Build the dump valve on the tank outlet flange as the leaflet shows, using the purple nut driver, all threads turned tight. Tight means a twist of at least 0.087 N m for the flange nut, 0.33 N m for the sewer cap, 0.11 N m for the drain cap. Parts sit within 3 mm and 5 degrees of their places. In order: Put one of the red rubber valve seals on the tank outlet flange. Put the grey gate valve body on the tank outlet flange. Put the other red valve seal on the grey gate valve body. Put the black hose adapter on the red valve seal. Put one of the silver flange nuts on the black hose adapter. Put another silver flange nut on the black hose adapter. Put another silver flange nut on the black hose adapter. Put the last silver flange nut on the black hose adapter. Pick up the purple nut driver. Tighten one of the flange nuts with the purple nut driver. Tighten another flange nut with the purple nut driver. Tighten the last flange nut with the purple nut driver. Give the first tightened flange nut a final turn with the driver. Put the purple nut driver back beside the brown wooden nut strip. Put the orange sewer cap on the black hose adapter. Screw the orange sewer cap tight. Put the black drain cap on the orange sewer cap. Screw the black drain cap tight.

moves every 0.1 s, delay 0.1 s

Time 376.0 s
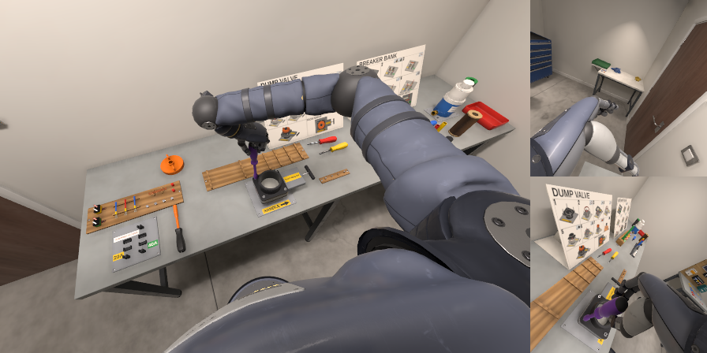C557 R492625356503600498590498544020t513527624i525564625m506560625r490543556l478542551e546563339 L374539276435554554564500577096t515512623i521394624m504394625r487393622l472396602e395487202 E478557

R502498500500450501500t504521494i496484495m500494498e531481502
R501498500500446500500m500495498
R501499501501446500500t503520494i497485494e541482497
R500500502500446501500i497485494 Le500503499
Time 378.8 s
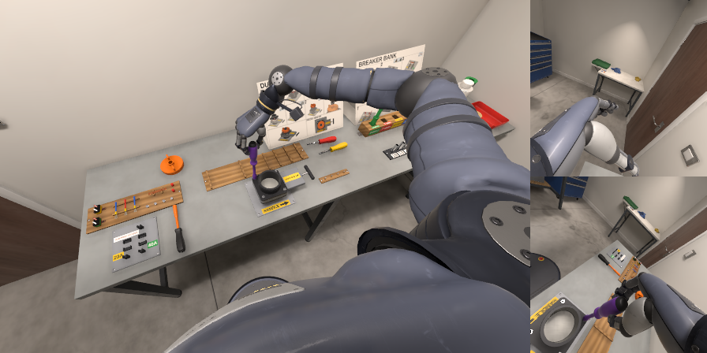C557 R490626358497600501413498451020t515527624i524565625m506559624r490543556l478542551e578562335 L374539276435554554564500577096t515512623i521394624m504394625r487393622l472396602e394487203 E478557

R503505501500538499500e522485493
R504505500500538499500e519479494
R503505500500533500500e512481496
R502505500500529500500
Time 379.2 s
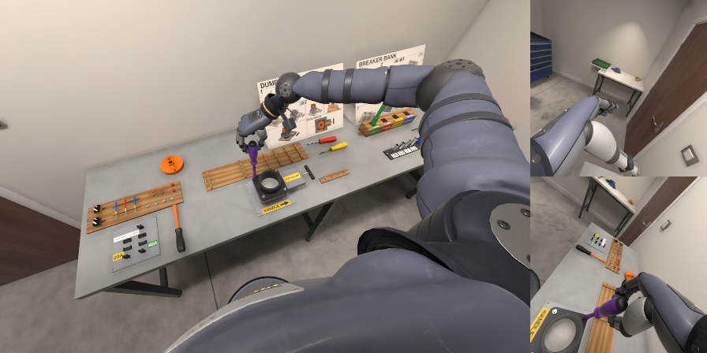C557 R491626358499600501400499493020t516527624i524565625m506559625r490543556l478542551e585556333 L374539276435554554564500577096t515512623i521394624m504394625r487393622l472396602e394487203 E478557

R501505500500528500500
R502505499500529500500e502491500
R502505498500529500500t502522493m499495498
R502505498500529500500
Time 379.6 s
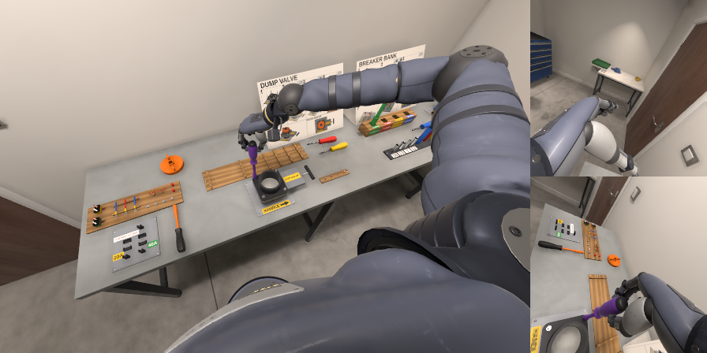C557 R491626358499600502406499534020t516527624i524565625m506559625r490543556l478542551e588551332 L374539276435554554564500577096t515512623i521394624m504394625r487393622l472396602e395487203 E478557

R502505499500532500500
R502505500500539500500
R501505499500547500500e478515509
R501505499500552500500e467515512
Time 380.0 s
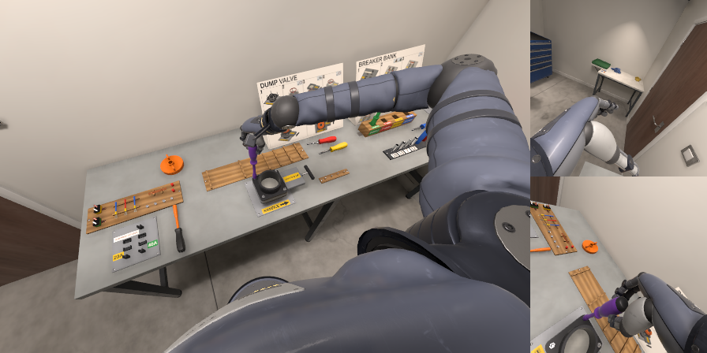C557 R492626358500600502433499574020t515527624i524565625m505559624r490543556l478542551e586555333 L374539276435554554564500577096t515512623i521394624m504394625r487393622l472396602e394487203 E478557

R500505498500554500500e457516513
R500505498500555500500t502523493e452516512
R500505498500555499500e449518509
R500505497500555499500e450515506
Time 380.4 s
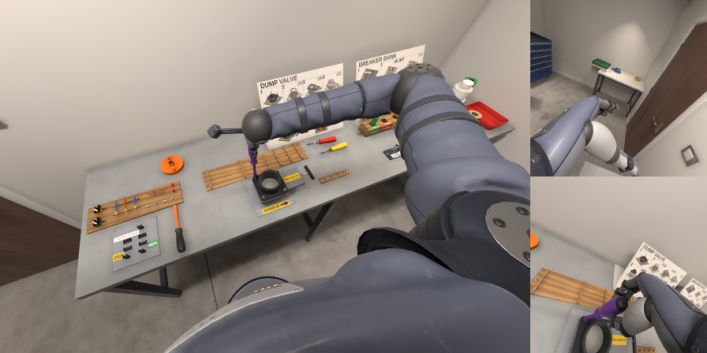C557 R492626358501600501504499600020t515527624i524565625m505559624r490543556l478542551e570561338 L374539276435554554564500577096t515512623i521394624m504394625r487393622l472396602e395487203 E478557

R499505497500555499500e450500505
R499505498500555499500e454492503
R499504499500551499500e463499500
R499500500500531500500
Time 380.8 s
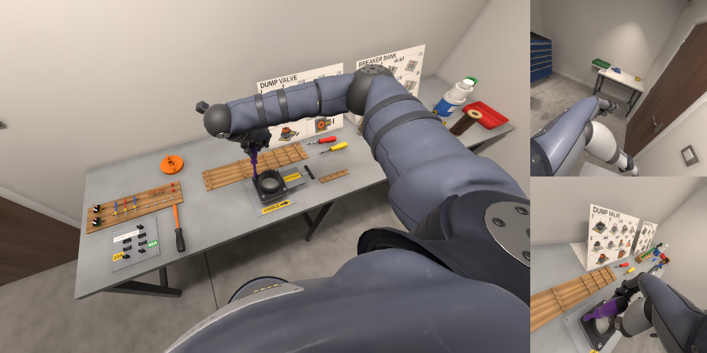C557 R492626357502600500575499567020t514527624i524565625m505559624r490543556l478542551e550562340 L374539276435554554564500577096t515512623i521394624m504394625r487393622l472396602e395487203 E478557

R500496500500507500500
R501496502501479500500
R502497502501458500500
R502498501501448500500e535479502
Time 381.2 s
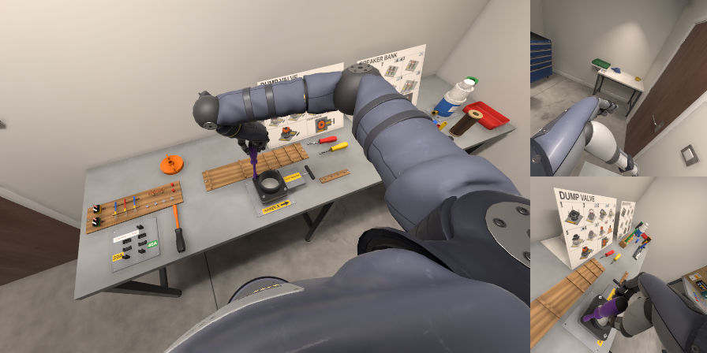C557 R492625356502600499587499549020t514527624i524565625m505559625r490543556l478542551e548561339 L374539276435554554564500577096t515512623i521394624m504394625r487393622l472396602e395487202 E478557

R501499500500446501500t503522493
R500499501500446501500e544483496
R500500502500446500500
R500499502500446500500e548486490
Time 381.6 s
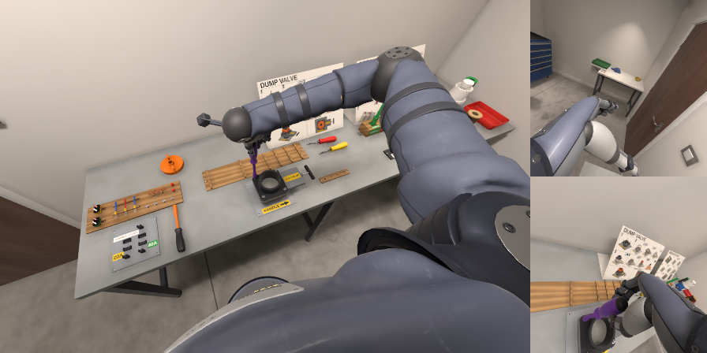C557 R492625357502600501520499598020t514527624i524565625m505559625r490543556l478542551e564554340 L374538276435554554564500577096t515512623i521394624m504394625r487393622l472396602e395487203 E478557

R500500501500446501500
R499499501500448501500e540489486
R499499500500450501500
R498498501500458501500e515484493
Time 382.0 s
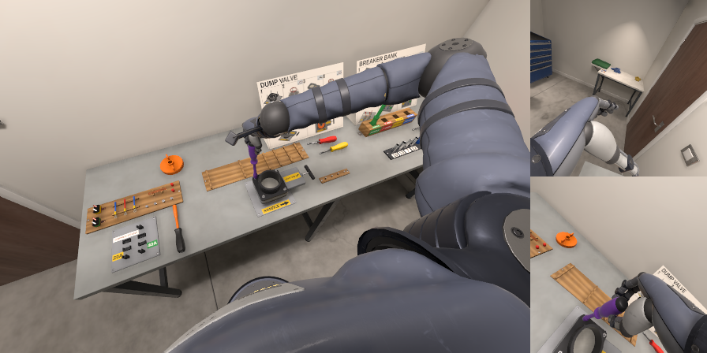C557 R492625357502600502445499583020t514527624i524565625m505559625r490543556l478542551e581549334 L374538276435554554564500577096t515512623i521394624m504394625r487393622l472396602e394487202 E478557

R498499502499468501500
R498499502499474501500
R499500500499475501500
R500499501500476501500
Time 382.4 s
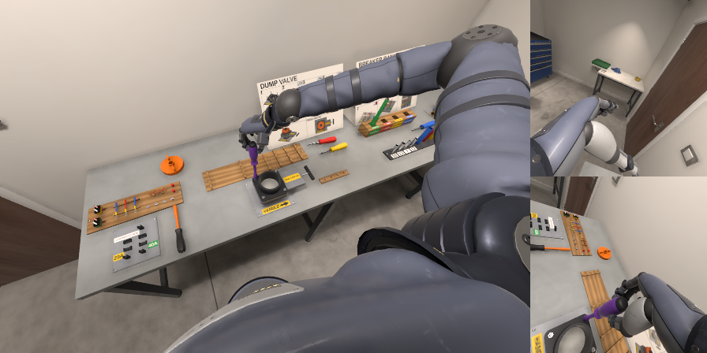C557 R491626358500600502411500545020t514527624i524565625m505559625r490543556l478542551e585544333 L374539276435554554564500577096t515512623i521394624m504394625r487393622l472396602e394487203 E478557

R500499501501476501500t502521494e501508500
R499499500500476500500e504525500
R499500499500476500500e505531500
R499499500500475500500e500531500
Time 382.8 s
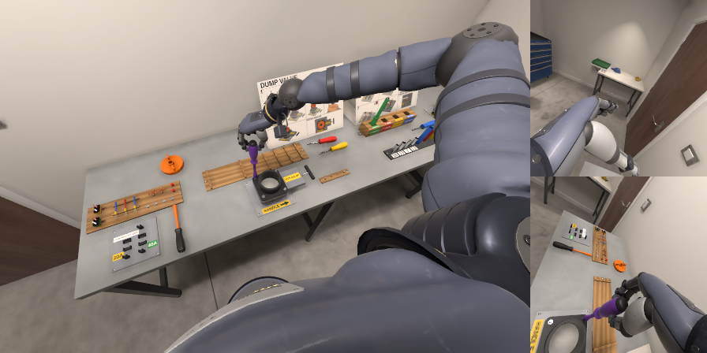C557 R491624358499600502401499511020t514527624i524565625m505559625r490543556l478542551e585545333 L374538276435554554564500577096t515512623i521394624m504394625r487393622l472396602e395487202 E478557

R499500500500467500500e492536502
R499500499500458500500
R499503499500466501500
R498506500500484501500i498484495m501496499
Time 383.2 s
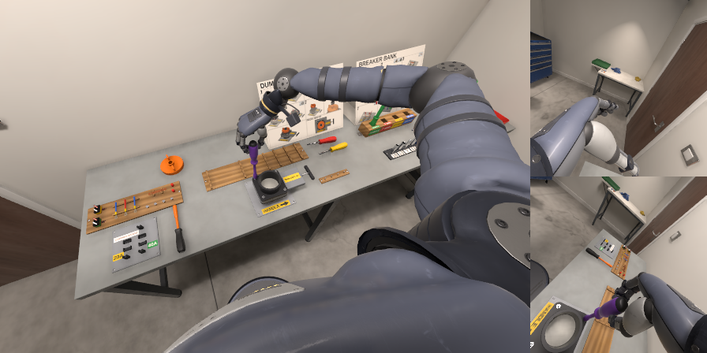C557 R491625358499600501404499472020t514527624i524565625m505559625r490543556l478542551e581559334 L374539276435554554564500577096t515512623i521394624m504394625r487393622l472396602e394487202 E478557

R500507499
R502505499
hold
R502505501500500499500
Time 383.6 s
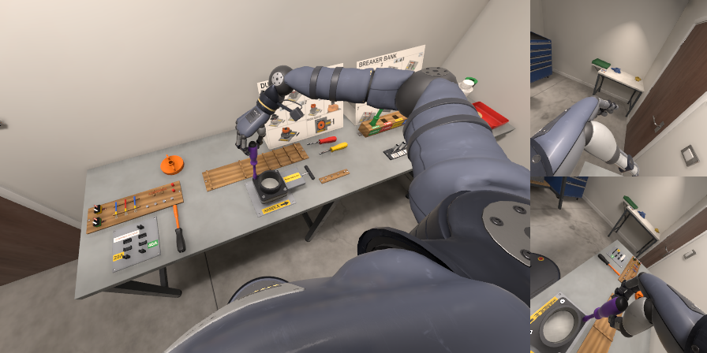C557 R490626358497600501413498451020t514527624i524565626m506559625r490543556l478542551e578562335 L374539276435554554564500577096t515512623i521394624m504394625r487393622l472396602e395487203 E478557

Rt503520494
hold
R501505500500513499500
R502505500500530499500
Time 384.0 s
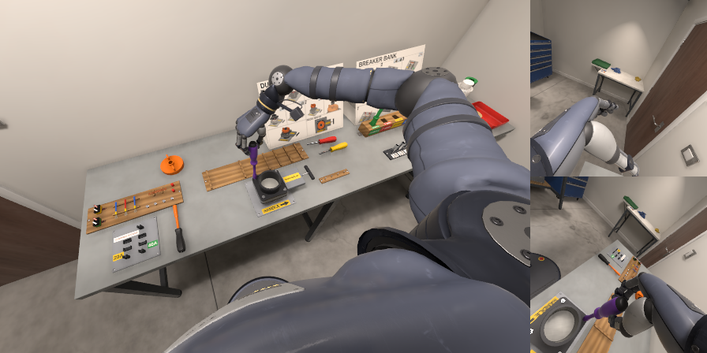C557 R490626358497600500413498451020t514527624i524565626m506559625r490543556l478542551e578561335 L374539276435554554564500577096t515512623i521394624m504394625r487393622l472396602e395487203 E478557

R504505501500539499500e522483493
R504505500500537500500e516479495
R502505500500532500500e511484496
R501505500500529500500e506485498
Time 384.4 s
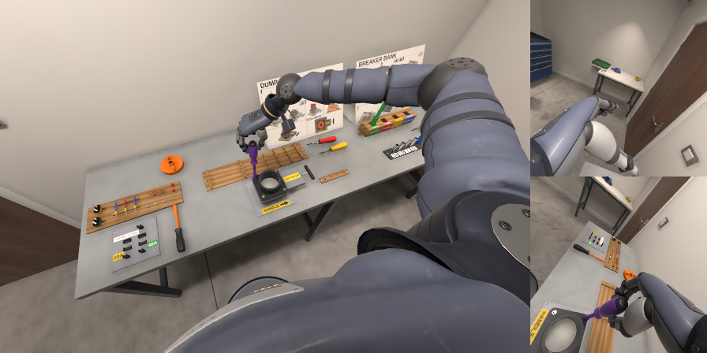C557 R491626358499600501400499490020t514527624i524565626m506559625r490543556l478542551e585555333 L374539276435554554564500577096t515512623i521394624m504394625r487393622l472396602e394487203 E478557

R501505500500528500500e502485500
R502505498500528499500e501495499 Le501500500
R502505498500529500500e501506499 Le501499500
R502505499500529500500
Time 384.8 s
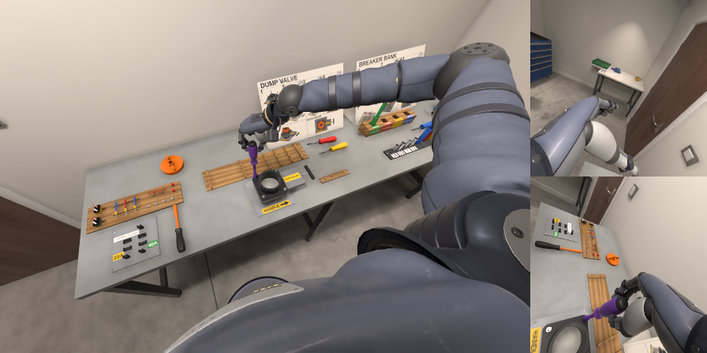C557 R491626358499600502405499532020t514527624i524565626m506559625r490543556l478542551e587550332 L374539276435554554564500577096t515512623i521394624m504394625r487393622l472396602e395487203 E478557

R502506499500534500500
R502506499500542500500
R501505499500549500500e474515510
R500505498500553500500e463515513
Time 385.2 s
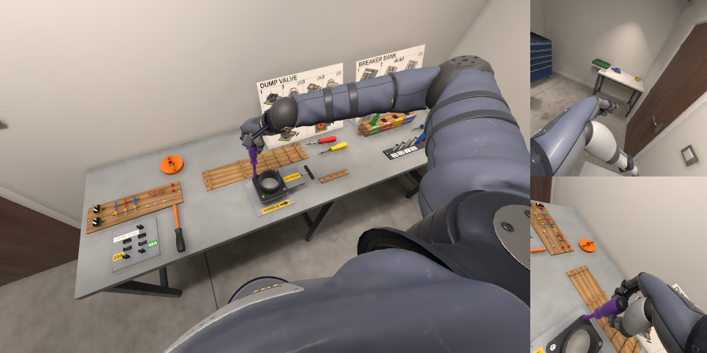C557 R492626358500600502437499577020t514527624i524565626m506559625r490543556l478542551e585556333 L374539276435554554564500577096t515512623i521394624m504394625r487393622l472396602e394487203 E478557

R500505498500554500500e455515513
R500505498500555500500t504520494i497484494m500495498e451516511
R500505498500555499500e448517508
R499505498500555499500e450514505
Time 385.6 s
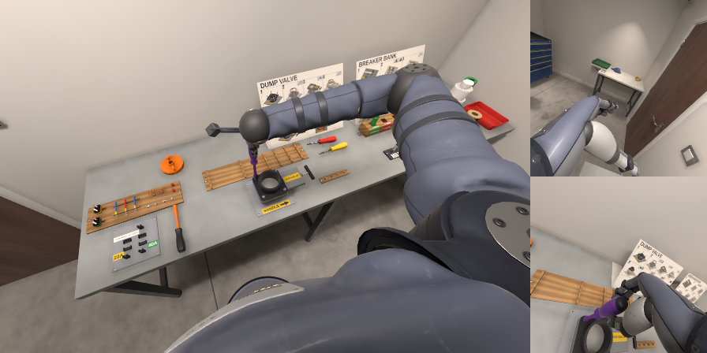C557 R492626358501600501500499600020t514527624i524565626m506559625r490543556l478542551e569562338 L374539276435554554564500577096t515512623i521394624m504394625r487393622l472396602e395487203 E478557

R499505498500555499500t504523493i497484494e451498504
R499505498500555499500t504524493i497483494m499494498e456495502
R499503499501546499500e468502499
R499498500501525499500
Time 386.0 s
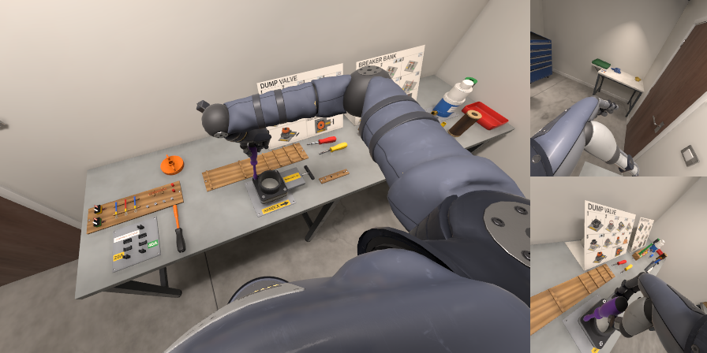C557 R492626357502600499578499562020t515526624i524564625m506559624r490543556l478542551e549563340 L374539276435554554564500577096t515512623i521394624m504394625r487393622l472396602e395487203 E478557

R500496502500499500500
R502496503500472501500m500495498e516486503
R502497502501453501500t503522493i497483494e527480503
R502498500501447500500t503521494i497484494m501496498
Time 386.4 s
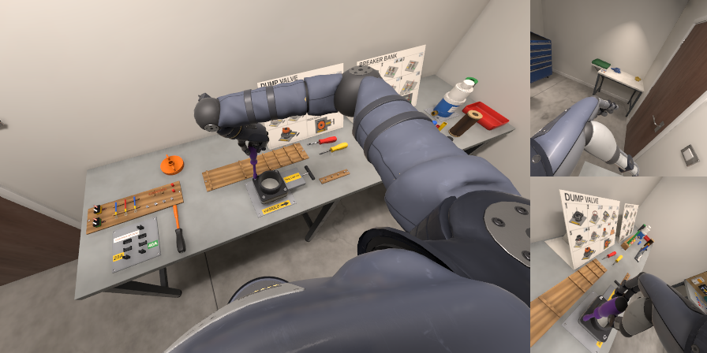C557 R492626356502600498585499552020t515526624i524564625m505558625r490543556l478542551e549562339 L374539276435554554564500577096t515512623i521394624m504394625r487393622l472396602e395487202 E478557

R501498500500446500500e542480499
R500500501500446500500
R499499502500446501500t503520494e547485492
R499499502500446501500
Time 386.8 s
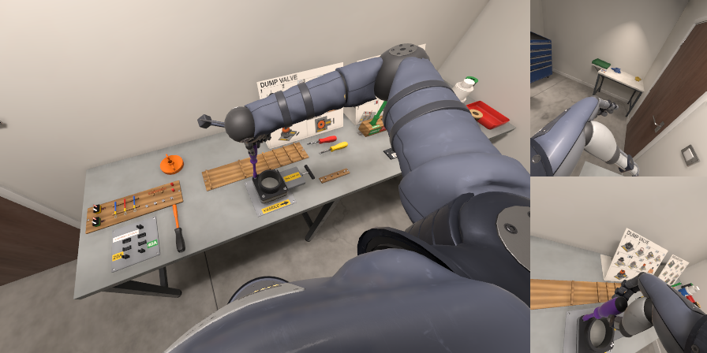C557 R492624357503600501524499597020t516526624i524565625m506559625r490543556l478542551e565553339 L374538276435554554564500577096t515512623i521394624m504394625r487393622l472396602e395487202 E478557

R500499502500446501500e545489486
R500499501500448501500t502521493
R499499500500452501500e523484490
R498499501500462501500
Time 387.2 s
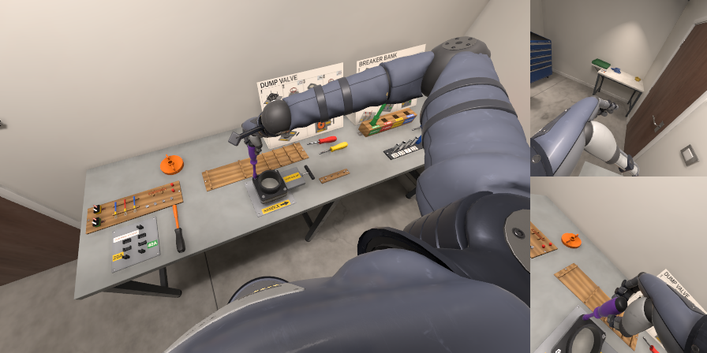C557 R492625357502600502440500580020t516526624i524564625m506559625r490543556l478542551e582549334 L374538276435554554564500577096t515512623i521394624m504394625r487393622l472396602e395487202 E478557

R498499502499470502500t502522493
R499500501499474501500
R499499501500475501500t502523493i497483494m499495498
R499498501500476500500e497498501
